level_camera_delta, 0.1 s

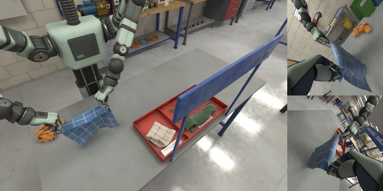R -372 537 329, 6 99 -10, 92 -2 40, 0, tips 13 30 106, 18 42 105, 4 41 107, -11 38 102. L -192 538 455, 6 99 -11, 71 3 71, 0, tips 12 -37 104, 20 -46 107, 4 -33 103, -10 -38 102. Base. Camera 770, -1 72 69, 100 1 0

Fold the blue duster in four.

R500485497498501500500t504535483i498481490m500488493r500500500 L502485499499500499500t504472484i496522490m500503498r500500500 B500500500
